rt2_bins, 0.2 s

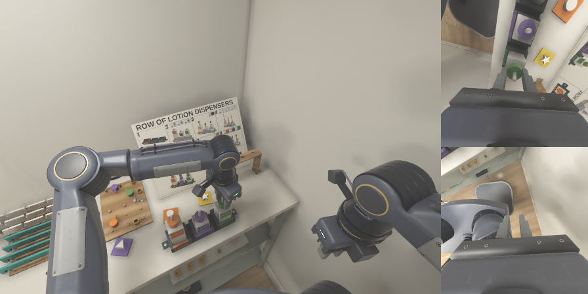R 170 -271 240, 0 0 -100, 0 -100 0, 20. L 401 -85 116, 1 0 -100, 89 46 1, 32. Base. Camera 53 -16 697, 71 -12 -69, -17 -98 0

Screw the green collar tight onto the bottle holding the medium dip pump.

0 128 128 128 128 128 128 209 128 127 128 129 129 128 158 128 128 128
